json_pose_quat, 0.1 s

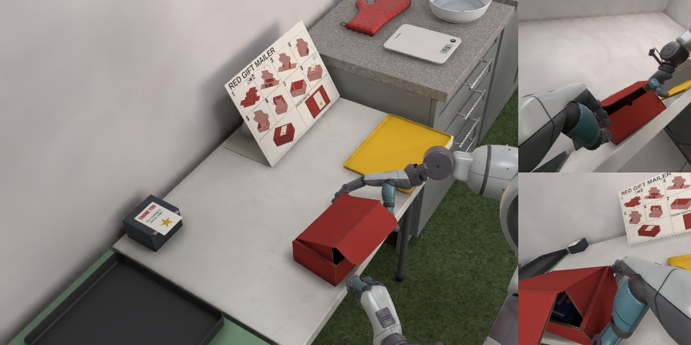R 541 -106 36, 7 76 -64, 100 -9 0, 119, tips 22 -42 133, 30 145 143, 5 136 151. L 415 141 65, 71 -41 -57, -50 29 -82, 6, tips 21 -45 153, 30 -71 154, 6 -71 155. Base. Camera 22 942 1338, 46 -55 -69, -81 -58 -8
{"right": {"position": [0.541, -0.106, 0.036], "rotation": [0.286, -0.667, -0.613, -0.313], "gripper": 0.119, "thumb": [0.022, -0.042, 0.133], "index": [0.030, 0.145, 0.143], "middle": [0.005, 0.136, 0.151]}, "left": {"position": [0.415, 0.141, 0.065], "rotation": [0.231, -0.443, 0.769, -0.399], "gripper": 0.006, "thumb": [0.021, -0.045, 0.153], "index": [0.030, -0.071, 0.154], "middle": [0.006, -0.071, 0.155]}, "base": [0.000, 0.000, 0.000]}

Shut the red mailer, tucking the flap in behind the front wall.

{"right": {"position": [0.541, -0.108, 0.037], "thumb": [0.022, -0.023, 0.144], "index": [0.030, 0.126, 0.151], "middle": [0.005, 0.129, 0.151]}, "left": {"thumb": [0.021, -0.045, 0.154], "index": [0.030, -0.071, 0.155], "middle": [0.006, -0.070, 0.154]}}
